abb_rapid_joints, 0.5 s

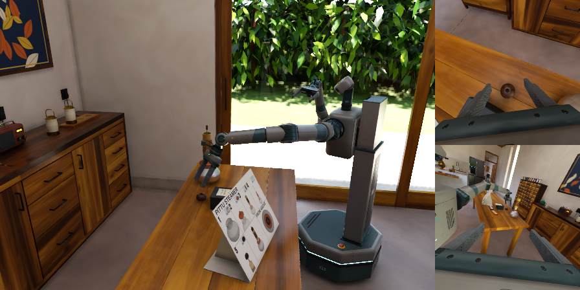R joints 56 41 1 125 -59 84 -11, 433 -166 376, 5 96 -26, 99 -2 12, 128. L joints -24 104 8 59 92 -56 -143, 496 954 108, 26 44 -86, 85 -52 0, 92. Torso joints 525. Base. Camera -562 2186 890, 57 -75 -34, -80 -60 -1
T_ROB_R: MoveAbsJ [56.4,41.0,0.8,124.5,-58.8,83.6,-11.2], vmax, fine, tool0;
T_ROB_R: g_MoveTo 128.0;
T_ROB_L: MoveAbsJ [-24.3,104.3,7.7,59.0,92.1,-56.5,-143.2], vmax, fine, tool0;
T_ROB_L: g_MoveTo 92.1;
Set_torso [524.9];
Set_base [0.0,0.0,0.0];

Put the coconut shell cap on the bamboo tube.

T_ROB_L: MoveAbsJ [-28.6,102.8,8.0,59.8,91.4,-52.5,-140.8], vmax, fine, tool0;
